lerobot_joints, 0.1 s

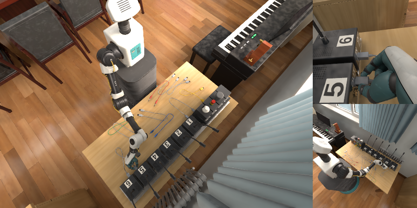R joints 29 19 64 -27 -63 124, 595 -519 54, 68 -13 -72, -27 -96 -8, 3, tips 11 35 123, 15 61 126, 7 45 62, -11 43 56, -22 42 51. Torso joints 325. Base. Camera 660 -373 1199, -25 24 -94, 69 72 0
{"j1.pos": 29.5, "j2.pos": 19.3, "j3.pos": 64.3, "j4.pos": -26.9, "j5.pos": -63.3, "j6.pos": 124.4, "grip.pos": 3, "thumb_x.pos": 11.0, "thumb_y.pos": 34.6, "thumb_z.pos": 123.4, "index_x.pos": 15.4, "index_y.pos": 60.7, "index_z.pos": 125.8, "middle_x.pos": 6.8, "middle_y.pos": 45.0, "middle_z.pos": 62.3, "ring_x.pos": -10.6, "ring_y.pos": 43.4, "ring_z.pos": 55.5, "little_x.pos": -22.1, "little_y.pos": 41.7, "little_z.pos": 50.6, "t1.pos": 325.1, "forward.pos": 0.0, "left.pos": 0.0, "turn_left.pos": 0.0}

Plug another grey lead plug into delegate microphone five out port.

{"j1.pos": 30.5, "j2.pos": 19.0, "j3.pos": 62.8, "j4.pos": -27.4, "j5.pos": -62.4, "j6.pos": 125.0, "grip.pos": 0, "thumb_x.pos": 22.2, "thumb_y.pos": 59.9, "thumb_z.pos": 113.7, "index_x.pos": 20.7, "index_y.pos": 33.9, "index_z.pos": 113.9, "middle_x.pos": 6.8, "middle_y.pos": 45.0, "middle_z.pos": 62.8, "ring_x.pos": -10.3, "ring_y.pos": 43.1, "ring_z.pos": 55.5, "little_x.pos": -21.7, "little_y.pos": 41.6, "little_z.pos": 50.7, "t1.pos": 325.1, "forward.pos": 0.0, "left.pos": 0.0, "turn_left.pos": 0.0}
